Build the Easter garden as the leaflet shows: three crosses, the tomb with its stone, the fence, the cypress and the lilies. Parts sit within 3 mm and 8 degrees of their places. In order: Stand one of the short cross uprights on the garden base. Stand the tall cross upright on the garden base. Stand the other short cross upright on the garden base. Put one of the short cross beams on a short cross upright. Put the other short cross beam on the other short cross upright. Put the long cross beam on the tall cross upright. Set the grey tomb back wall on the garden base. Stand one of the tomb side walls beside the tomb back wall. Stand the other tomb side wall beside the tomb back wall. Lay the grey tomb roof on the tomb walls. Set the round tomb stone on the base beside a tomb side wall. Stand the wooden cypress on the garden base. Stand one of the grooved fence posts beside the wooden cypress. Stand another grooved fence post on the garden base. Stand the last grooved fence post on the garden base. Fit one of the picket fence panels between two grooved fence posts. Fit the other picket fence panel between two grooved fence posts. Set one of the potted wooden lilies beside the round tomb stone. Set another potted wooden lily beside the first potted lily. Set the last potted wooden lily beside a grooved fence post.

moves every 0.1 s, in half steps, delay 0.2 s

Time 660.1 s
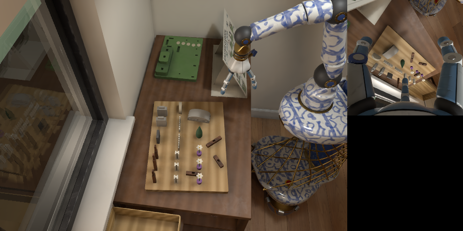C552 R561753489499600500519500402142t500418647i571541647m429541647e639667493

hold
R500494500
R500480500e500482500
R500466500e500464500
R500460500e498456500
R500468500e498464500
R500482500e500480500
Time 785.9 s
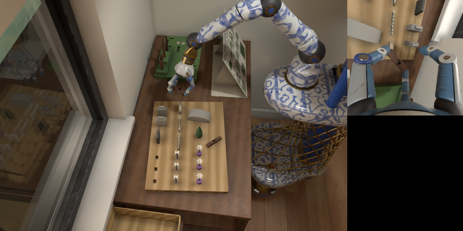C552 R496776505466590474411478540071t500455649i537522646m464522646e589681525

R484482605503524503500
R484484605502526504500
R483486607502526504500
R483484607502524504500
R485484607502524506500
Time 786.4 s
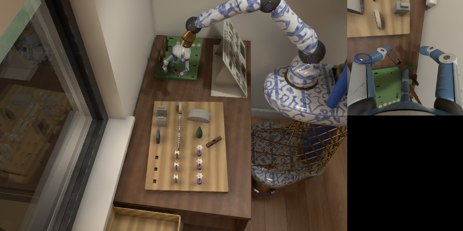C552 R491772533459590483423476559071t500455649i537522646m464522646e590681532

R484484605501524506500
R484484605501524506500
R484484605499524507500
R484482605499526509500
R485484607499524509500
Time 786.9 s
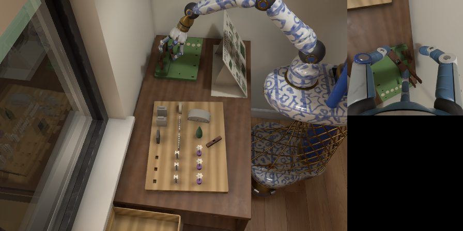C552 R486768562453588493438473574071t500455649i537522646m464522646e588684540

R484484605499524509500
R485484607499524509500
R484486605499524509500
R485498602498522510500
R484514596498520510500
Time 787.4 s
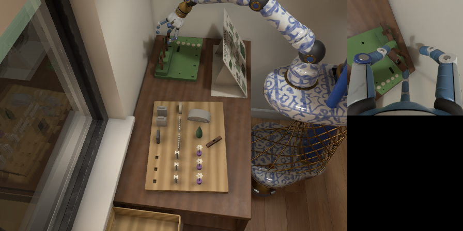C552 R482763590446584503458470586071t500455649i537522646m464522646e586691550

R488534579499518509500
R490550559501514506500
R493548534500508504500
R496536515
R499518503
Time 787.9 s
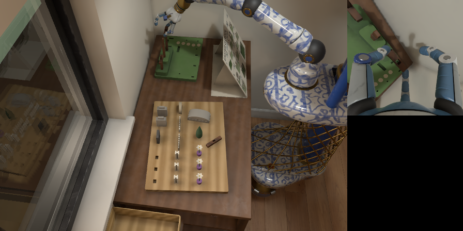C552 R478771611443581510474470592071t500455649i537522646m464522646e582706560

hold
hold
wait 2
Rt500509496m504496501
Rm506493501
Rt500509495m507491500
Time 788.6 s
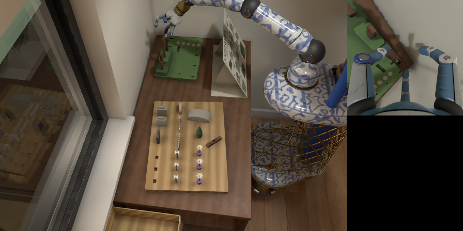C552 R478774612442581510475470592071t500455649i537522646m464522646e581709561

Rt500512495m509487498
Rt500514496m511485497
Rt500515498m510483497
hold
hold
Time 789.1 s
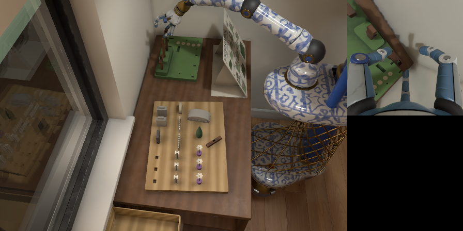C552 R478774612442581510475470592069t500459645i537522646m463524648e581709561

hold
hold
R500504500503502501500
R501508497
R503508497503502501500
